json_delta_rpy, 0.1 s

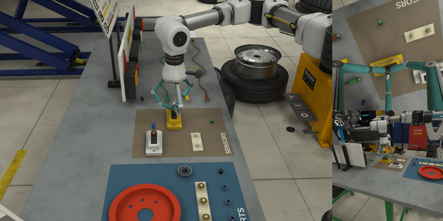R 460 -409 29, 0 0 -100, 76 65 0, 12, tips 0 -12 166, 11 5 167, -10 8 167. Base. Camera 526 481 652, -3 -83 -56, -100 5 -1

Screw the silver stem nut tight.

{"arm": {"position": {"x": -0.2, "y": 0.4, "z": 4.2}, "grip": 0.13, "thumb": {"thumb_x": 0.0, "thumb_y": -2.2, "thumb_z": 0.0}, "index": {"index_x": 2.0, "index_y": 1.6, "index_z": 0.1}, "middle": {"middle_x": -2.1, "middle_y": 0.3, "middle_z": -0.1}}}
